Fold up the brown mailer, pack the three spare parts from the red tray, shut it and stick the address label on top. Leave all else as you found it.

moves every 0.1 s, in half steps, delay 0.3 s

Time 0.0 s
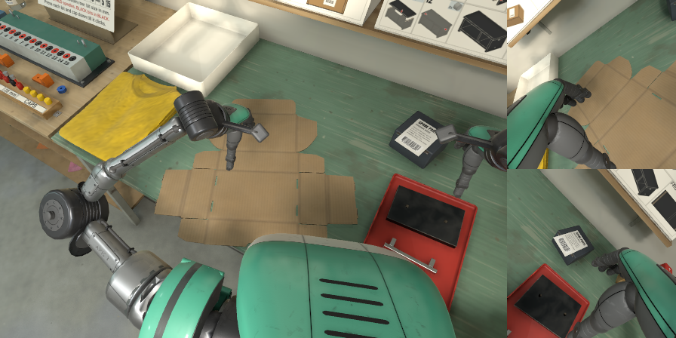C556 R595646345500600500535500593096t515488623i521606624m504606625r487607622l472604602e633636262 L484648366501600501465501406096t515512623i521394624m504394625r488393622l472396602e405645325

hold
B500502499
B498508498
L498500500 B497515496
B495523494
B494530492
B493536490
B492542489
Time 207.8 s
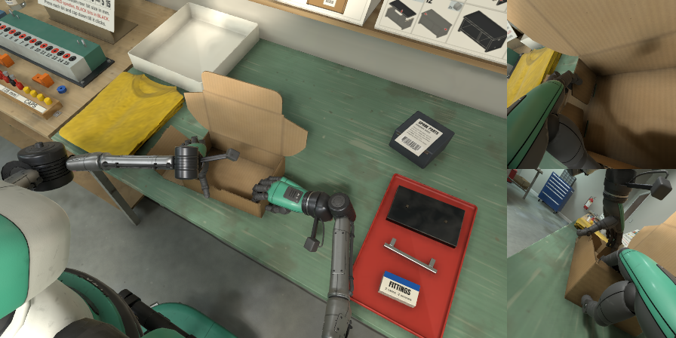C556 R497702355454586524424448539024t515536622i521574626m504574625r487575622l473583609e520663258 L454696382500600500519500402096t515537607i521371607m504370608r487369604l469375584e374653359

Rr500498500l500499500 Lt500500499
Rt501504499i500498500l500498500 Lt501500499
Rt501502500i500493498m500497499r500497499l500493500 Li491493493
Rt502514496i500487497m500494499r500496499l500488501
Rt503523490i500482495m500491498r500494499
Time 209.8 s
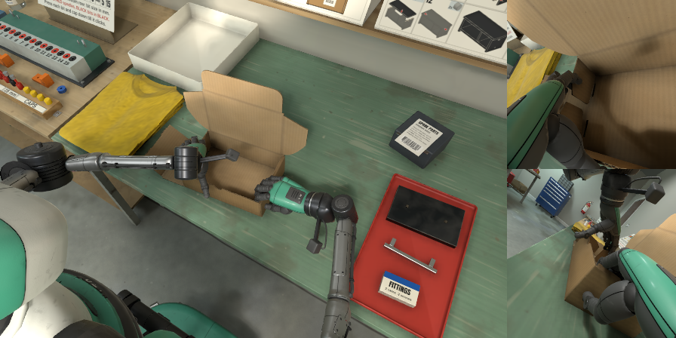C556 R497701355453584526425446538010t516542620i522566624m504567624r488570621l473581608e519663258 L454696381500600500518500402096t515537606i521370607m504369608r487369604l469375584e374653359

R496534501496502501500
R496538501494502499500
R494538501 Lm506508504
hold
R494538501496500501500 Li490495494
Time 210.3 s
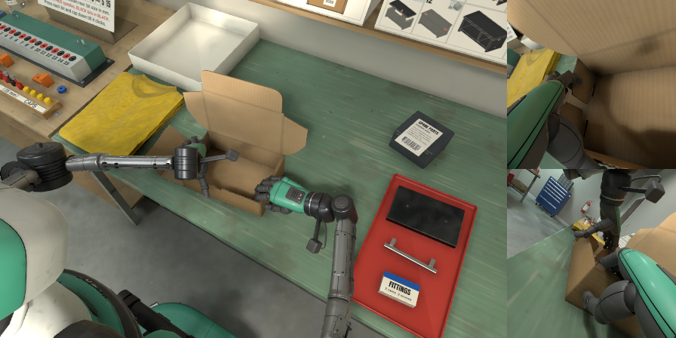C556 R497701355453585526425447538008t516542620i522565624m504566624r488569621l473582608e519663258 L454695381500600500518500402096t515537606i521370607m504369608r487369604l469375584e374653359

Rt503518492r500498500
hold
R494536501
Rr500497500
Rt502513494i499491498m500498499r500498500l499496501
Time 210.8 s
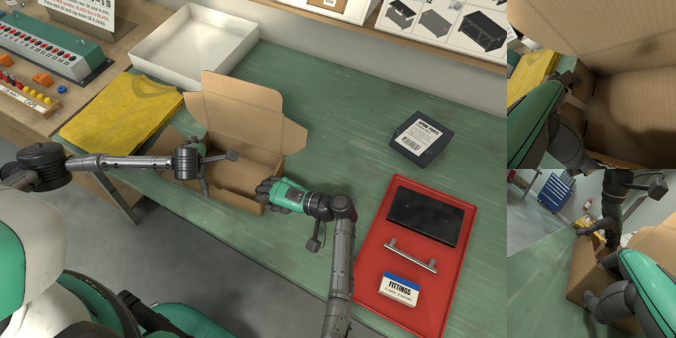C556 R497701355455586525424448539006t516543619i522564623m504564623r488568621l473582608e520663258 L454695381500600501518501402096t515537606i521370606m504369608r487369604l469375584e374653359

R494536501494502499500t501505499i500497500m500499500r500499500l500499500 Li490495495
R492536501492502497500t500499500i500501500m500501500r500501500l500501500
R492534501494500497500i500501500m500501500r500502500l500501500
Rt500497501m500501500r500502500 Li490494495
Rm500501500
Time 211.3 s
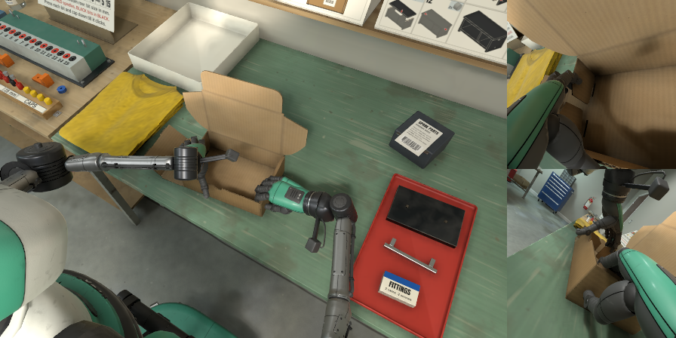C556 R497702355457587525423450540007t516544619i522566623m504565623r488567621l473583608e520663258 L454696381500600500519500402096t515537606i521370607m504370608r487369604l469375584e374653359

R496524499m500499500 Lm507507503
Rm500499500r500499500
Ri500495499l500497501 Li490493493
Rt501502500 Lm507506503
R498532500494500499500i500494499l500496501
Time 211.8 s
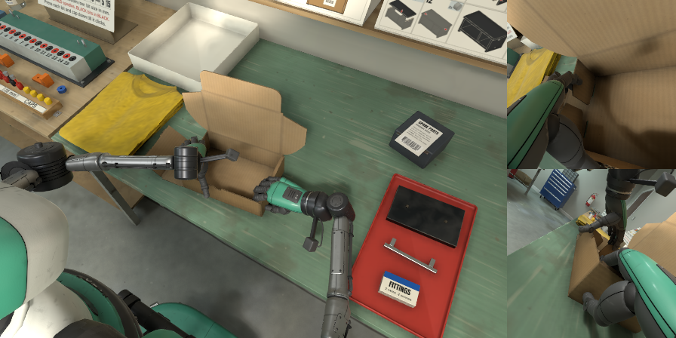C556 R497703356458587524422451540013t516540620i522570624m504566623r488569621l473586608e520663258 L454696382500600500519500402096t515537606i521371608m504371609r487369604l469375584e374653359

R498540500494500497500
R498540498494500497500i500494500l500495501
R499536496t501504499i499493499
Rr500500499l500495501 Li490493493
Rt501506499i499492499 Lm507506503
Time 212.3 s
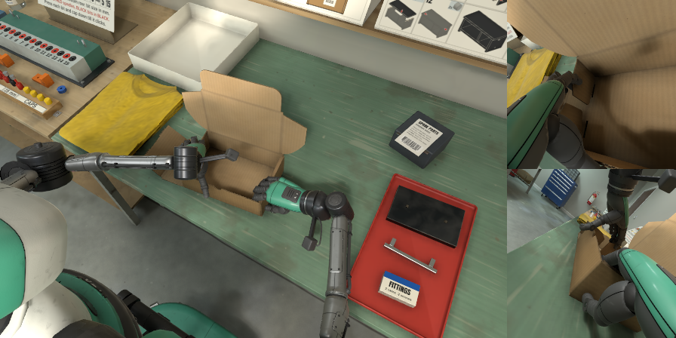C556 R496704356459588523421453540014t516538620i522569623m504565623r488569621l473586608e519663259 L454695382500600500519500402096t515537606i521371607m504370608r487369604l469375584e374653359

Rt501506498l500495501
R501538496494500499500t501507498i500492499
R499542496494500497500t502507498 Lm507506502
R499542496494500499500t502508498i500491499 Li491493492
Rr500500501l500495501
hold
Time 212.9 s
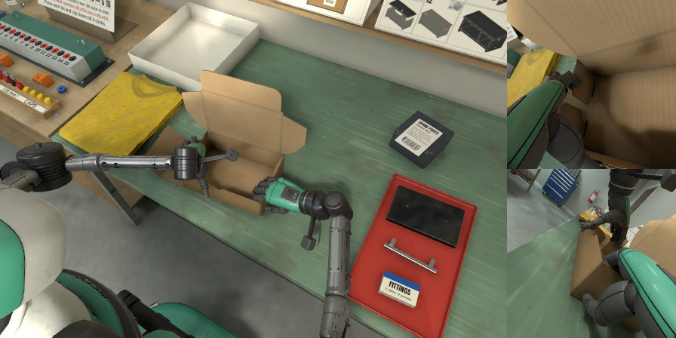C556 R497704356461589523420455540013t515539620i522568624m504565623r488568620l473584608e520662259 L454695381500600501519500402096t515537606i521370607m504370608r487369604l469375584e374653359

Rt502508497i499491498
R499540496t501506497i499493498m500502500r500502500l500498501 Li491493494
R499532496t501494501i499500500m500507501r500506500l500500502
R499520496t501488503i499504501m500508501r500507500l500499502
R501510496495500505500t501483504i499507502m500506501r500504500l500497502
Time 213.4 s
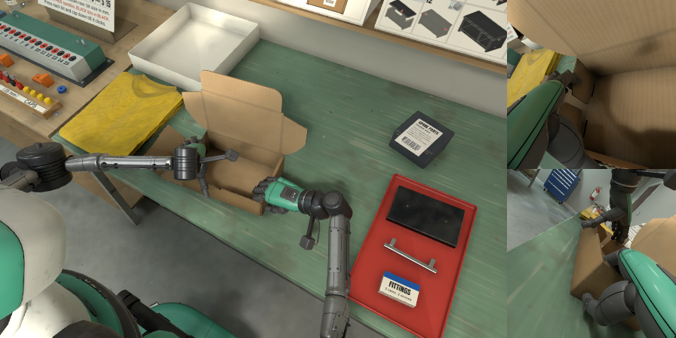C556 R497704356462590523420456541012t516539620i522567623m504565623r488569621l473584608e520662259 L454695381500600501519501402096t515537606i521370606m504370608r487369604l469375584e374653359

R503500494t500484504i499508502m500503501l500494502 Lm507506503
R501492494t499491502i500507502l500493502
R501486496497500504500t498495501i500504501
R502480498i501501500e509490497
R502478500t499499500i500498499
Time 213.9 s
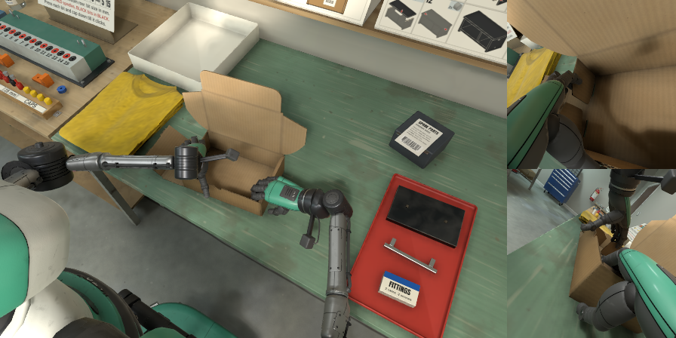C556 R496703356461590521420456541039t516521625i520576626m504574625r488575621l472585610e520662258 L454696382500600500519500402096t515537606i521370607m504369608r487369604l469375584e374653359

R500478500i500497499
R498480498l501499500 Li491494494m506506503
R498488498i501498500
R500496498l501500500
hold
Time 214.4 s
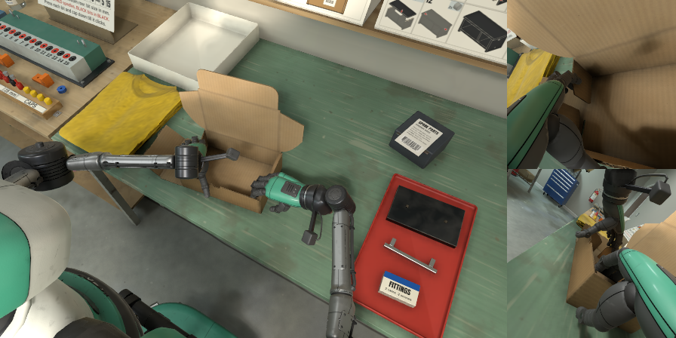C556 R496697356460589521421455541040t515519625i521575625m504574625r488575621l473582610e522660257 L454696382500600500519500402096t515537606i520369606m505371608r487369604l469375584e374653359

R500500500r499500500l500501499 Li492495495m505504503
R498496502l499503499 Li493495495
R494480513499496496500
R490462523496490489500t500498500i500503500m500503500r500502500l499505500
R491438519491492480500t500492500i500509500m500509500r500508500l500506499 Li494496496m504503501
R490424515488498474500t500499500i500502500m500502500r500501500l500501500 Li495497497
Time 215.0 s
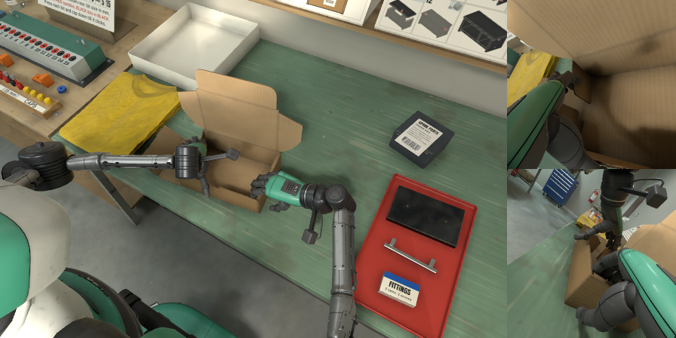C556 R496696356460590520421455541040t515519625i521573625m504574625r487575621l473584610e522659259 L454696382500600500519500402096t515537606i520369606m505371609r487369604l469375584e374653359

R477442533486506472500l500498500
R461474557484510471500t500503500l500495500 Li496498498m504502501
R450492575484514471500l499498500 Li496499498m503501500
R451502579486516474500l500496500 Li497499499
R458524564491512478500l500496500e463476567 Li497500499
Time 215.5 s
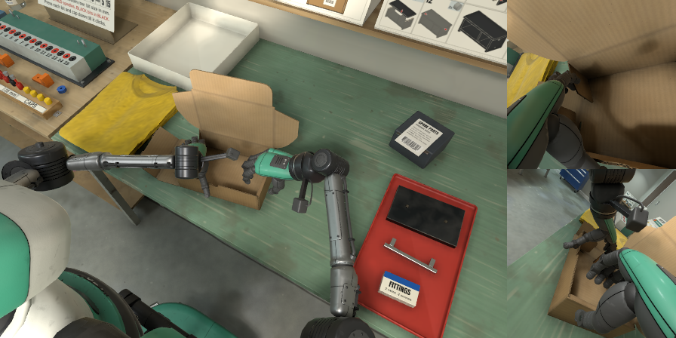C556 R493682363480597510413478544045t515517625i521577625m504577625r487577621l472587610e524650272 L454696382500600500519500402096t515537606i519367605m505371609r487369604l469375584e374653359

R469546544494508485500 Li497500500m503500500
R482572524497504491500l500497500 Li498501500
R491588509 Lm502500500
R496580501 Li498501501m502500500
R498558500 Li499501501m502499500
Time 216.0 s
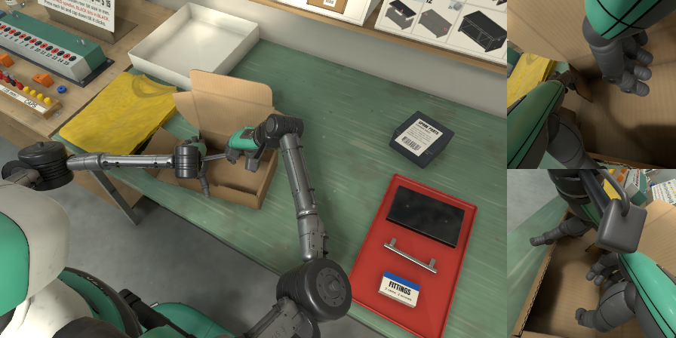C556 R483686379499600500416499554044t515517625i521576625m504577625r487577621l472581609e516645286 L454696382500600500519500402096t515537606i519368605m505371609r487369604l469375584e374653359

R498542500
R500532500 L498500500500502500500i499502501m502499499
R500518498 L488498498500516500500i499502501m501499499
L478494499500530500500e452482509
L476486500500536500500i500501501m501498499
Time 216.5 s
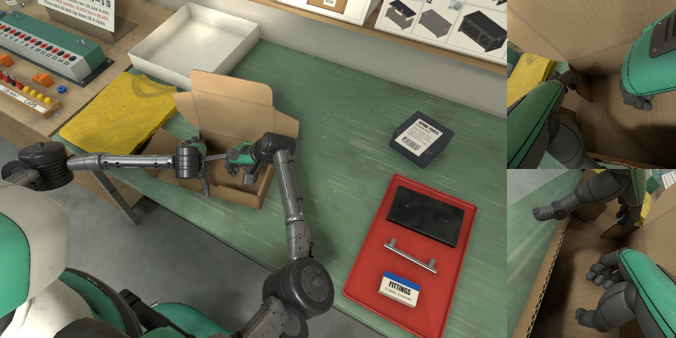C556 R482705380500600500416500554044t515517625i521576625m504577625r487577621l472579609e510651288 L454696382500600500519500402096t515537606i520369606m505371609r487369604l469375584e374653359

R502514498 L475478502500538500500i500501501
Ri499501500 L475470504500538500500
L475462506500538500500t500497503i500503502m500502502r500503503l501502502
L479458507500538500500t500491508i501508507m499509507r500508507l502506507
L485458508498536500500t500488510i501511510m498512510r500511510l502509510
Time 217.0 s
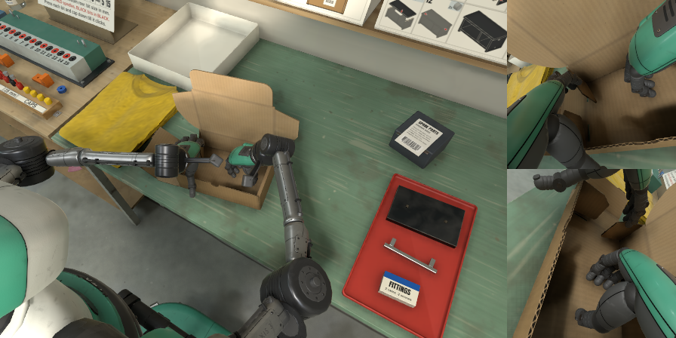C556 R482705380501600500416501554044t515517625i521576625m504576625r487577621l472579609e510651288 L448692382500600500490500400096t515537606i520371607m505369608r487369604l469375584e359647361

Rt500501500 L495470509498536500500t500490508i501511509m499512509r500511509l502508508
L503484509500538500500t500493505i500513508m500512508r500512508l501510509
L507492507500538500500t500495503i500515508m500513508r500513508l500511509
Ri500500501 L507494507498536498500t500496502i500513506m500512505r500513506l500511508
L507492509498536498500t500496502i500511504m500512503r500512503l500509506e482480499
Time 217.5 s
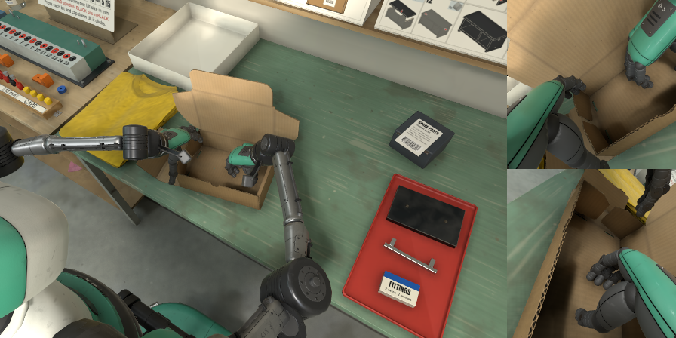C556 R482705380501600500416501554044t515517625i521576625m504576625r487577621l472579609e510651288 L444683383500600500459500409096t515526615i521381617m504380617r488380614l471384593e349641361

Rm500500501 L507492509500536500500t500495503i500509502m500512501r500512501l501509505
R502514498500502500500t500501499 L507492509500536500500t500492504i500510500m500512500r500512500l501507504
Ri500501500m500499500 L507494507498536500500t500492504i500512500m500512500r500512500l501508504
Rt500502499m500500499 L507492507500538498500t500489503i500511500m500512500r500512500l500510504
Ri500502500 L507492509500538498500t500489502i500512500m500512500r500512500l500511503
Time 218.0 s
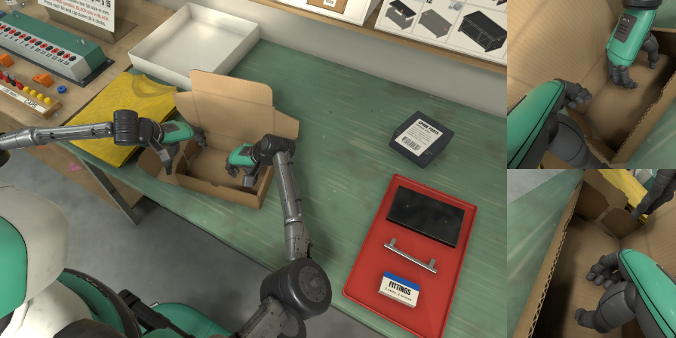C556 R482705380500600500416500554044t515517625i521576626m504577626r487577621l472579609e510651287 L446680385500600500428500431096t515517620i521402626m504402625r488401622l472400605e343636360

Rt500502500 L507492509500536500500i500512500m500512500r500512500l500510501
L507492507498536500500t500490500i500512500m500512500r500512500l500511500
Rt500502501i500502501m500500501 L507494507498538500500t500488500i500512500m500512500r500512500l500511500
Rt500501501 L507494507500538500500t500489500i500511500m500511500r500511500l500512500
L507492507500536500500t500489500i500505500m500505500r500505500l500506500
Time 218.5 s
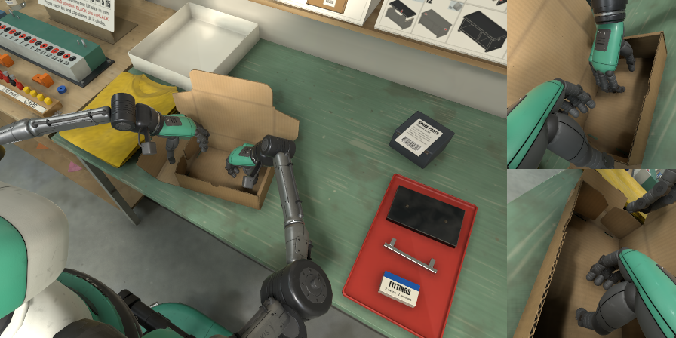C556 R482705380500600501416499554044t515517624i521576625m504576625r487577621l472579609e510651287 L447678386500600501410500457069t515503624i521419625m504419625r488419622l473415610e343635361

Ri500502500 L507492509500536500500t500488500i500504500m500504500r500503500l500504500
Ri500503500 L507494509500538500500t500488500l500503500
L507494509500538500500t500487500
L507492507500538500500t500495499i500503499m500502499
R500510498t500498501i500505500m500502500r500502500l500502500 L503492509500536498500t501483496i500509498m500505499
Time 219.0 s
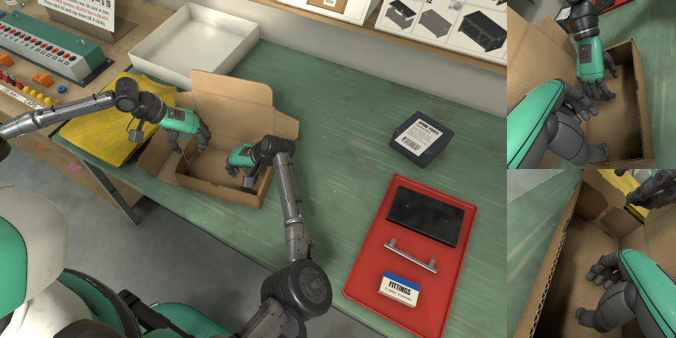C556 R482705380500600501416500554043t515518624i521576626m504576626r487577621l472579609e510651287 L449676388500600500400500494036t515484625i521433626m504433625r488432622l473429609e347635362

R494496499t500491501i500512500m500509500r500508500l501505500 L486492512510524489500t500497500i500499500m500499500
R488480500t500483500i500519499m500517499r500513500l501509500 L466490513519512479500t500491499i500503500m500501500e440492481
R484462500t501484499i500512499m500512499l501508499 L451488513525508471500t499504502i500495501m500497501e422486470
R482454499t500493499i500503500m500505500 L450486510525508471500
R484456500l499503499 L454488511525508471500
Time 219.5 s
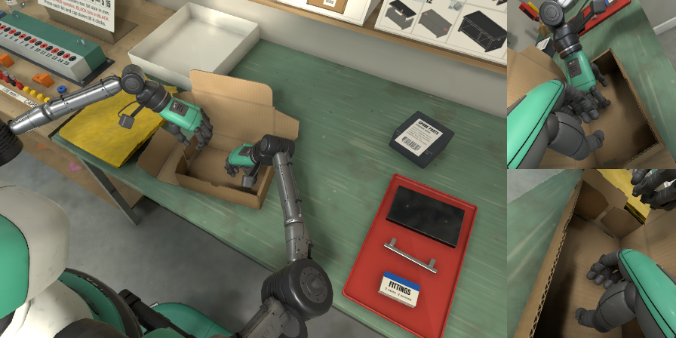C556 R481705380500600500416500554055t515513625i521584626m504582626r487582621l473583610e510651287 L449674391506600505403504524018t516470623i521437625m504435625r488433622l472431609e345635362

R486462500t500502500 L455494513523508471500
R486460502i500499500 L451500517515508470500i500499500
R484460502i500499500e507482507 L444506520509506471500
R482460501 L437518525499502469500
R484458500 L433528528489500466500
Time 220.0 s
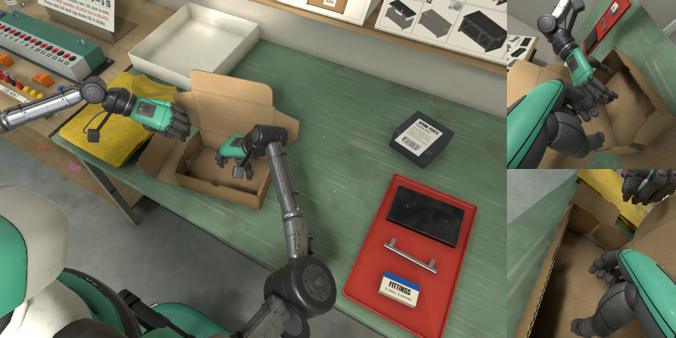C556 R477693380500600500416500554072t515503624i521591625m504590625r487590621l473590609e512648288 L437670395533591526409524534023t515472625i521434625m504434625r488433622l473431609e326631351

R484458500 L430532532485498465500
R486462502 L435532530485498467500
R490478500 L459520518491500478500
hold
hold
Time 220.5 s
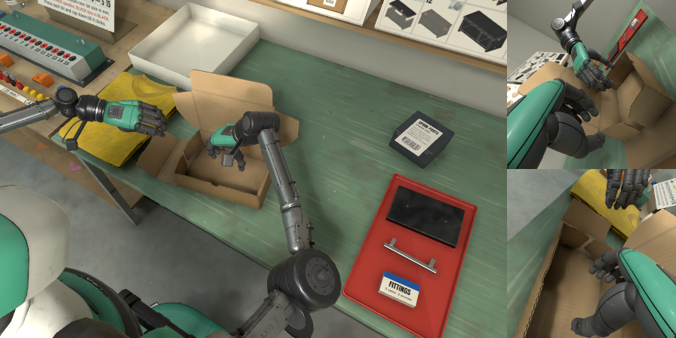C556 R472682381500600500416500554071t515504624i521590625m504590625r487590621l472590609e513644290 L420675402559578521421551533024t515472625i521434625m504434625r488433622l473431609e318631343

L502500498
L500500500498500500500
hold
R500498500
R500498500 L500500498
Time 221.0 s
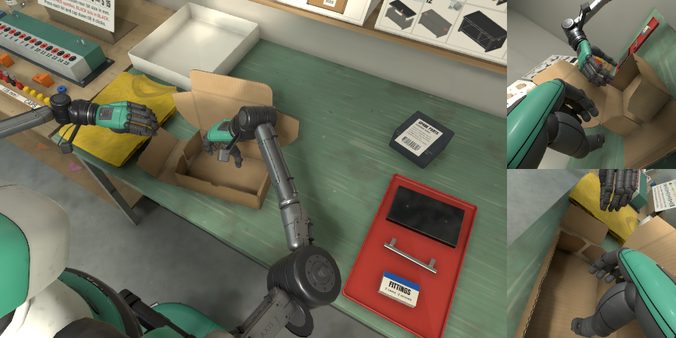C556 R472680381500600500416500554071t515504624i521590625m504590625r487590621l472590609e513643290 L417677403564574519424557532024t515472625i521434625m504434625r488433622l473431609e318632343

hold
hold
hold
R460508512505492509500 L471522506497500491500e500524490
R421518524509484520500 L440544511493502483500e501552478
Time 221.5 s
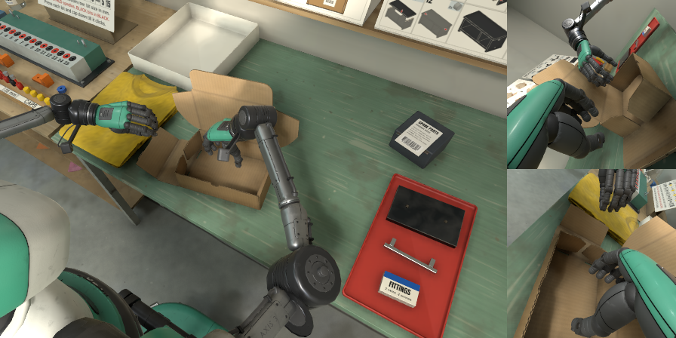C556 R471680381500600500416500554071t515504624i521590625m504590625r487590621l472590609e513643290 L417677403564574519425558531024t515472625i521434625m504434625r488433622l473431609e318632343

R404524530511480522500 L425556515491502478500e510570473
R406524530511482522500 L433552514491500480500e520576475
R413524525511484520500 L469546503494500487500e523566481
R428530519509486518500 L509540491e522552487
R460538512506492511500 L532532489e522544489
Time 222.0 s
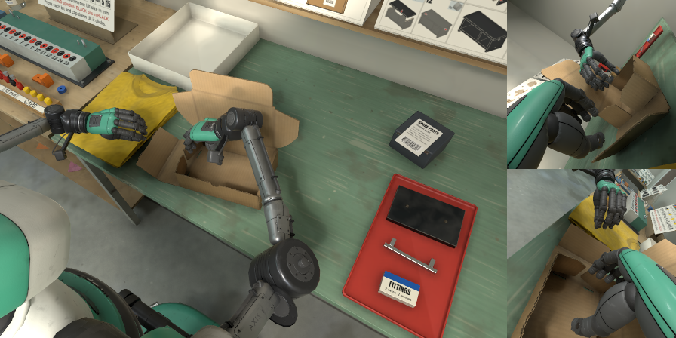C556 R455684386487599506411486544071t515504624i521590625m504590625r487590621l472591609e505647295 L405685406573566515433568529024t515472625i521434625m504434625r488433622l473431609e319641340

R487548504 L536530487e524540488
R500552500e490508498 L534532487e526538488
R502548498e496502499 L530528488e524534490
R502530498e498502500 L519518493e515522492
hold
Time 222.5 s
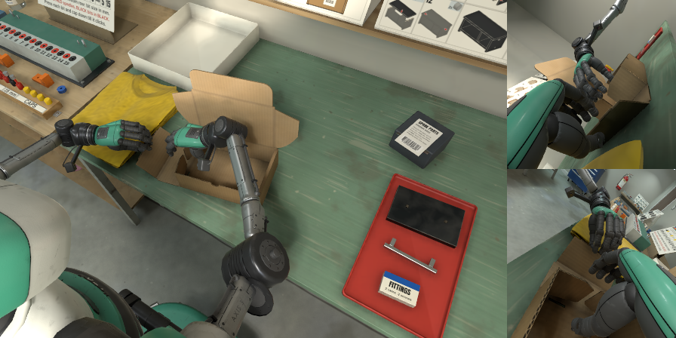C556 R442695390476597509410474535071t515504624i521590625m504590625r487590621l472591609e493651299 L409695404576564513435571528024t515472625i521433625m504434625r488433622l473431609e325655336

hold
Lt500497500i500502500m500503500r500503500l500503500
R500500500 Lt500494500i500505500m500505500r500505500l500505500
Lm500505500r500505500l500505500
Lt500495500i500505500m500505500r500505500l500505500
Lt500495500i500505500m500505500r500505500l500505500
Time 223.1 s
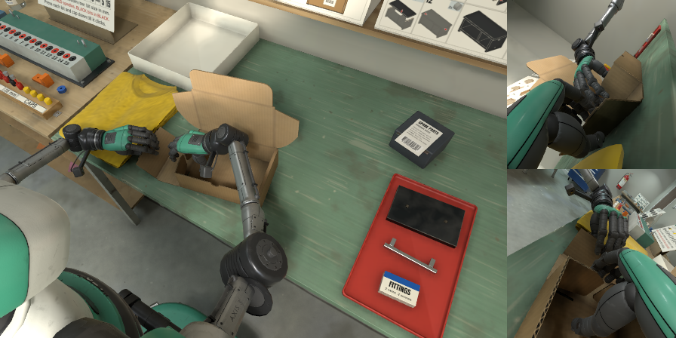C556 R442700390476597509410474535071t515504624i521590625m504590625r487590621l472591609e492651299 L412699403576564513435571528019t515470625i521435625m504436625r488435622l472434609e329660334

Lt500495500i500505500m500505500r500505500l500505500
Lt500495500i500505500m500505500r500505500l500506500
Lt500495500i500505500m500505500r500505500l500506500
Lt500494500i500505500m500505500r500506500l500505500
Lt500498500i500503500m500501500r500506500l500504500
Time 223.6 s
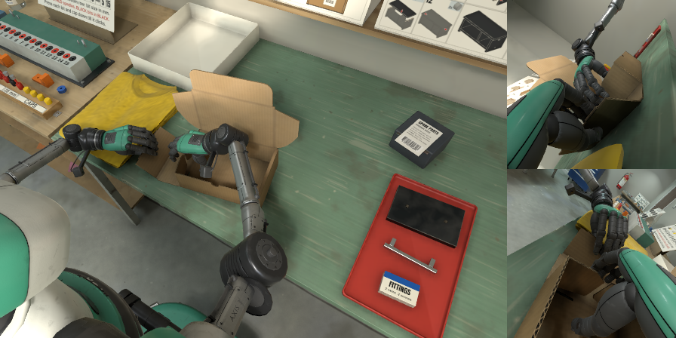C556 R442700390476597509410474535071t515504624i521590625m504590625r487590621l472591609e492651299 L412699403576564513435571528005t515463625i521442625m504443626r488442622l472441609e329660334

Lt502482492i499508496m500504497l500503500
Lt504466482i499516492m500508495r501505498
R502500498 Lt507457472i498521488m501511493r501507497
R511502496 Lt506459474i498522488m501511494r501507496
R522504491 Li496523488l501501500
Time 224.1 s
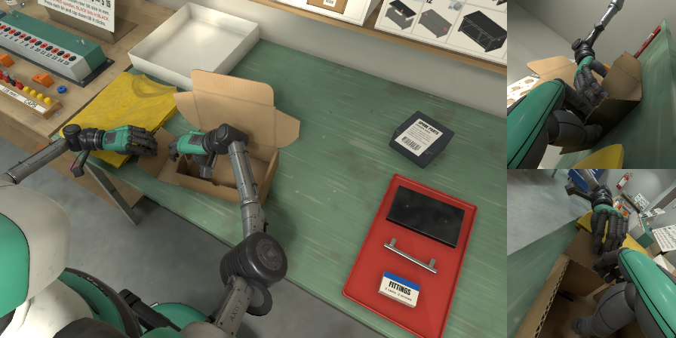C556 R442700390476597509410474535071t515504624i521590625m504590625r487590621l472591609e492651299 L412698403576564513435571528000t515459624i521446625m504447625r487449622l472448609e329660334

R526508492 Lt505460475i497523488
R524512492
R517516495l500502499
R511520496 L502494500500500502500
R507516497 L509474497504500511500e486490496
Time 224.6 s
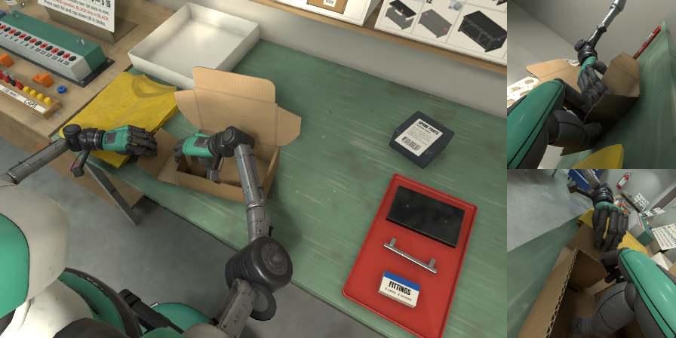C556 R446701389476597510410474535071t515504624i521590625m504590625r487590621l472591609e494652298 L412698402576564513435571528000t516458624i521446625m505447625r487449622l473449609e329660334

Rt499497500l499503499 L517454495509498522500e472474496
Rl499504499 L523448493510498528500
Rt499495500 L528450492511500532500
Rt499494500 L530454490513500534500
Rt500493500l500499500 L532458491515500533500
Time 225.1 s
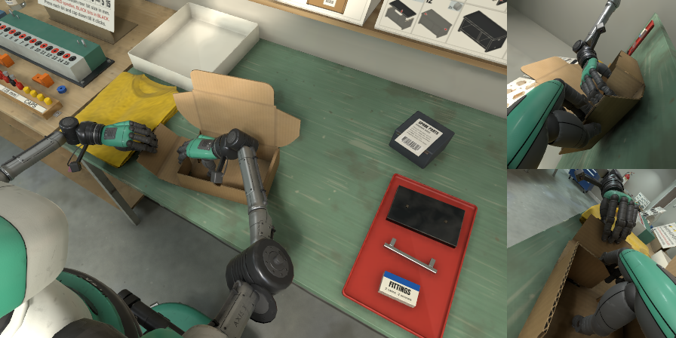C556 R448703388477597509410475535068t515507624i521590625m504590625r487590621l473592608e494652297 L415691401566573518426559532000t516458624i521446625m505447625r487448622l473449609e324655334

L532464489513500532500
R502512500t499492500 L528470490512500528500
R500500500t499491500 L509488497503500509500
R498484500t499491499 L487508506494498485500e493504491
R496462499t499493499 L474518510490498474500
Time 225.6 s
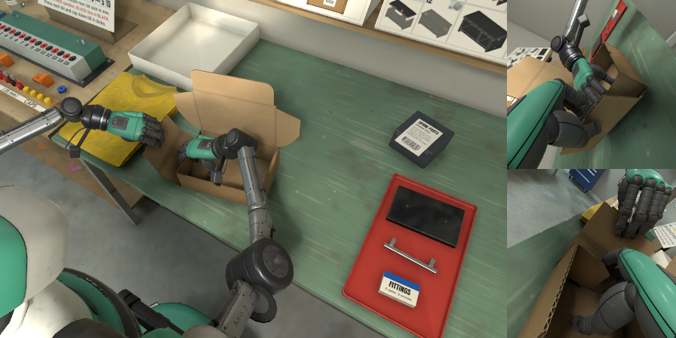C556 R448703388477597509410475535068t516507625i521590625m504590625r487590621l473592608e494652297 L423682399541587528412529538000t516458624i521446625m505447625r487449622l473449609e321641342

R496444501t501505500i500497500m500498500 L474520510490498476500
R498434502t501519501i500491501m500495500 L485512506494500485500
R504440499500500500500t502529499i500487500m500493499r500495500l500494501e522476503 L496506501
R525466494495506491500t500501500i500498500m500496500l500491501 Lt504460476r502507497
R546492491489512480500t499496499i500497499m500495500r500490500l500492501
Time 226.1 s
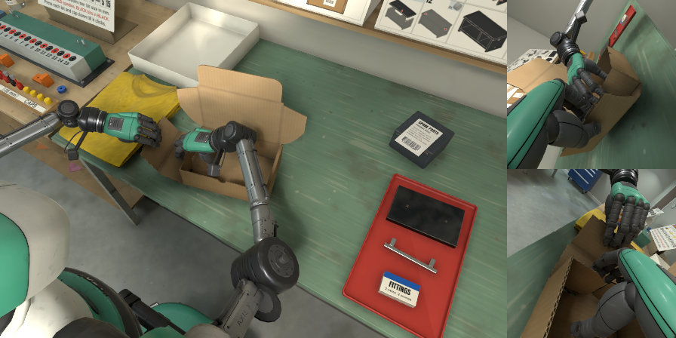C556 R448692388476597509410475536067t515505625i521586626m504588625r487590621l473592608e498650297 L419685400554581523418545535000t516458624i521446625m505447625r487449622l473449609e320645338

R554504488488514474500t499497500i500497500m500495501r500495500l500493500
R556508488488514474500t500503500i500495500m500495500r500495500l500495500
R555526486491512480500t500504500i500501500m500495500r500496500
R549544487494508487500t501507499i500496499m500498499r500493500l500496500
R543560486t501520496i500489498m500495499
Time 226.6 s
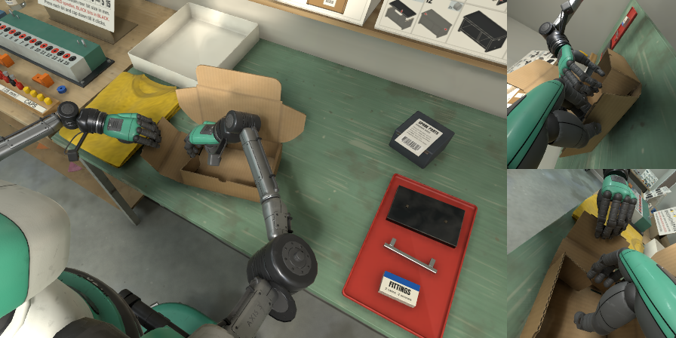C556 R460689386494600503411493546049t515515624i521578626m504579626r487581621l473580609e505644296 L419686400555581523418545536000t516458624i521446625m505447625r488449622l473449609e320646338

R534564489498500498500t503533491i500480496m500491498r500499500l500501500 L500498500498498500500
R519552493t499495501i500502501m500500501r500502500l500502500
R507534497m500503501 L500498500500500500500
R500526500
R498526500i500506500 L502496498502500502500
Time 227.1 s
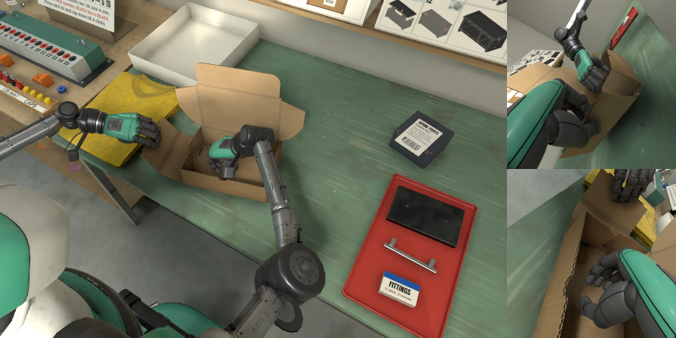C556 R470703383500600500413500549014t517539620i521565623m504571624r487576621l473579609e507648292 L419685400555581522418546535000t516458624i521446625m505447625r488450622l473449609e320645338

R500520500m500501500 L513488494506500513500
Rt500497500i500504500 L526478492510500526500
L532474489511500532500
L534474487513500532500
R503518496t500497501 L536476487514500530500
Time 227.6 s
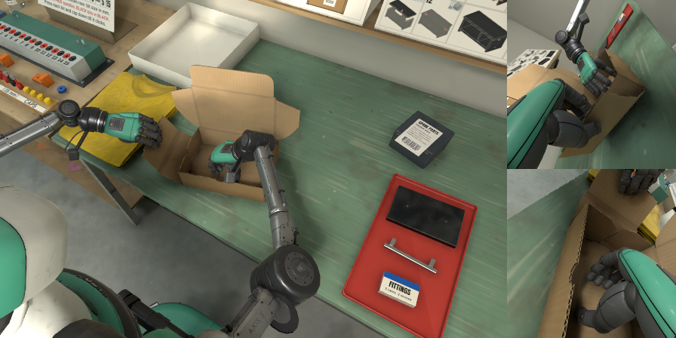C556 R470705383500600500413500549042t515519624i521576625m504576625r487577621l473579609e505649293 L421683399546585526414535537000t516458624i521446625m505447625r488449622l473449609e320642341

Ri500504501 L537478485514500530500
L539480486513500532500
L541482486513500532500
Rt499496501i499504501m499501501 L541484486513500532500
L543486486514500530500
